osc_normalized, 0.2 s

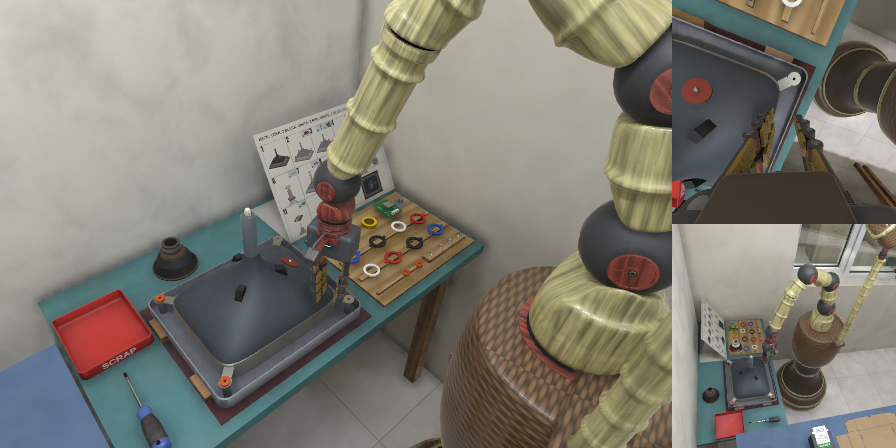R 464 81 117, 0 1 -100, -98 -22 -1, 32. Base. Camera 81 609 834, 45 -63 -63, -79 -61 5

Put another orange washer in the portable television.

[-0.048, -0.282, -0.036, -0.003, -0.009, -0.116, 0.52, 0.000, 0.000, 0.000]
